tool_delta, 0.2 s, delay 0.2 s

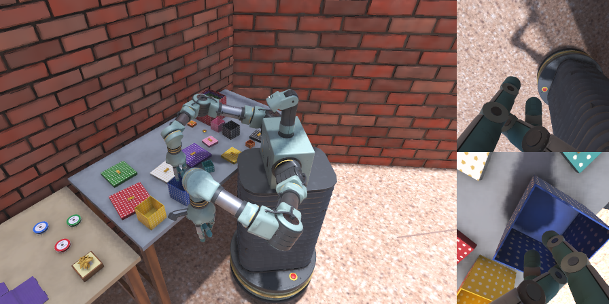R -246 988 1011, 0 100 0, 83 0 -56, 30, tips 0 34 130, 13 12 155, -16 8 156. L -93 851 596, 0 100 0, -75 0 66, 32, tips 0 -34 130, 16 -14 157, -15 -7 155. Base. Camera 1936, 0 64 77, 100 1 0

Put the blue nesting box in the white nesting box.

R500500522500500500501t500500500i500500500m500500500 L500500500500500500501t500500500i500500500m500500500 B500500500
